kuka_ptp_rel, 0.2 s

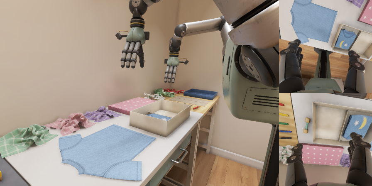R joints -5 131 12 123 -69 36 46, 399 -398 251, 0 0 -100, 0 100 0, 126, tips 0 -75 145, 23 74 147, 0 74 147, -23 74 147. L joints 144 6 -117 91 -70 53 -99, 485 6 343, 0 0 -100, 0 -100 0, 126, tips 0 76 145, 23 -74 147, 0 -74 147, -23 -74 147. Torso joints 648. Base. Camera 207 631 352, 37 -91 -19, -92 -38 5

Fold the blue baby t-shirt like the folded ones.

R: PTP_REL {A1 0.08, A2 -0.06, A3 -0.10, A4 0.00, A5 -0.03, A6 -0.02, A7 -0.09}
L: PTP_REL {A1 0.01, A2 -0.07, A3 0.04, A4 -0.02, A5 -0.02, A6 0.01, A7 0.05}
SET_base({forward 12.1, left 57.3, turn_left -3.20})
